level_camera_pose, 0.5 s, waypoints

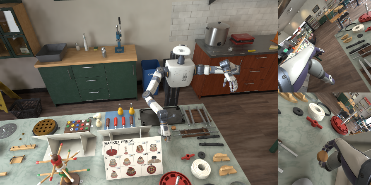R 205 1211 891, 0 100 1, 21 1 -98, 36, tips 15 21 124, 24 72 125, 5 71 125, -10 42 56, -22 42 51. L 767 922 1203, 5 97 -26, -17 26 95, 96, tips 15 12 123, 21 -106 124, 4 -106 125, -13 -107 122, -28 -104 102. Base. Camera 1274, -2 62 78, 100 3 0
R551803473500600501521501402036t500500500i500500500m500500500r500500500l500500500 L692731551505597474483526595096t500500500i500500500m500500500r500500500l500500500 B500500500

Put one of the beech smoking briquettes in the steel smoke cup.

R549797502503600505555503416021t503530491i497483496m500486495r500502499
